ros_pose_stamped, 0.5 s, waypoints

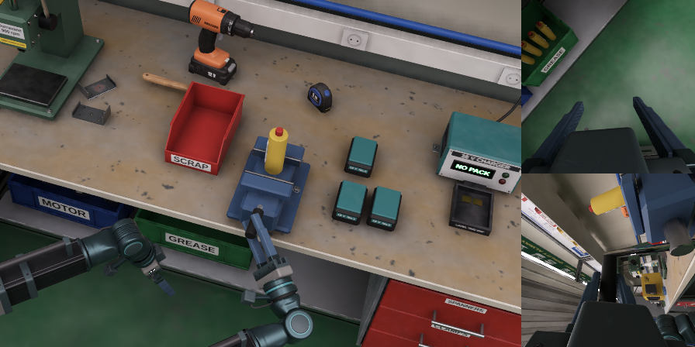R 821 39 973, 6 94 33, -34 33 -88, 24. L 667 170 671, 34 0 -94, 0 -100 0, 80. Camera 292 -705 2206, 38 53 -76, 87 -49 9
right_pose: {position: {x: 0.8207, y: 0.0390, z: 0.9729}, orientation: {x: -0.565, y: 0.126, z: 0.123, w: 0.806}}
right_gripper: {position: 0.0245}
left_pose: {position: {x: 0.6665, y: 0.1703, z: 0.6714}, orientation: {x: 0.985, y: 0.000, z: 0.172, w: 0.000}}
left_gripper: {position: 0.0800}

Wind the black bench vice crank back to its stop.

right_pose: {position: {x: 0.7504, y: 0.1081, z: 0.9303}, orientation: {x: -0.654, y: 0.050, z: 0.053, w: 0.753}}
right_gripper: {position: 0.0215}
left_pose: {position: {x: 0.6653, y: 0.1704, z: 0.6734}, orientation: {x: 0.985, y: 0.000, z: 0.174, w: 0.000}}
